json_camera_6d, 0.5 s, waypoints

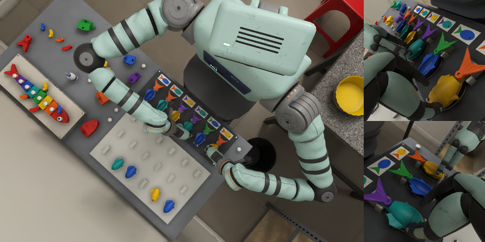R 16 37 986, 15 -11 98, 75 66 -5, 18, tips 13 17 105, 13 60 106, 5 36 62. L 123 129 979, -1 8 100, 74 68 -5, 19, tips 12 -17 104, 13 -60 106, 5 -36 62. Base. Camera 1838, 0 -9 -100
{"right": {"position": [0.016, 0.037, 0.986], "rotation": [0.645, -0.743, -0.180, 0.749, 0.661, -0.046], "gripper": 0.018, "thumb": [0.013, 0.017, 0.105], "index": [0.013, 0.060, 0.106], "middle": [0.005, 0.036, 0.062]}, "left": {"position": [0.123, 0.129, 0.979], "rotation": [0.677, -0.733, 0.070, 0.736, 0.675, -0.049], "gripper": 0.019, "thumb": [0.012, -0.017, 0.104], "index": [0.013, -0.060, 0.106], "middle": [0.005, -0.036, 0.062]}, "base": [0.000, 0.000, 0.000]}

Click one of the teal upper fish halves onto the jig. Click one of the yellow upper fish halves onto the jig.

{"right": {"position": [0.020, 0.032, 0.988], "rotation": [0.645, -0.743, -0.180, 0.749, 0.661, -0.045], "gripper": 0.006, "thumb": [0.012, 0.026, 0.105], "index": [0.012, 0.052, 0.105], "middle": [0.005, 0.037, 0.062]}, "left": {"position": [0.128, 0.124, 0.981], "rotation": [0.677, -0.733, 0.070, 0.736, 0.675, -0.049], "gripper": 0.006, "thumb": [0.013, -0.026, 0.104], "index": [0.013, -0.053, 0.105], "middle": [0.005, -0.037, 0.062]}, "base": [0.000, 0.000, 0.000]}
